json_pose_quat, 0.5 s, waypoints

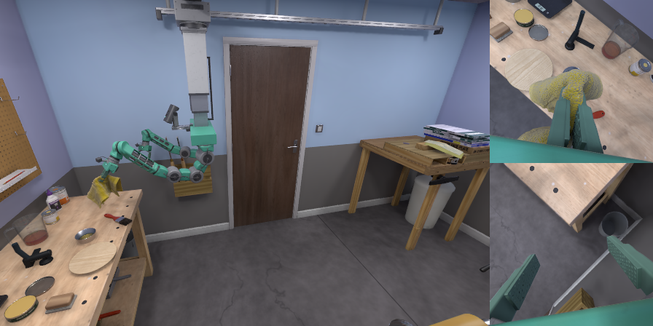R 540 -207 1239, 22 33 -92, 84 -54 1, 104. L 652 450 1368, 58 31 -76, 47 -88 1, 6. Base. Camera 69 1776 1989, -22 -89 -40, -97 24 0
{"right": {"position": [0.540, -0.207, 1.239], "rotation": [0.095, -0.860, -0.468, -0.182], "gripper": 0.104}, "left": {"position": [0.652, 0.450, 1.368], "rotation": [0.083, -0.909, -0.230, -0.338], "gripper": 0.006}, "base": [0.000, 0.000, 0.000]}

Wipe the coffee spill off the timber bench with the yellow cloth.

{"left": {"position": [0.616, 0.563, 1.427], "rotation": [0.103, -0.895, -0.285, -0.328], "gripper": 0.005}}
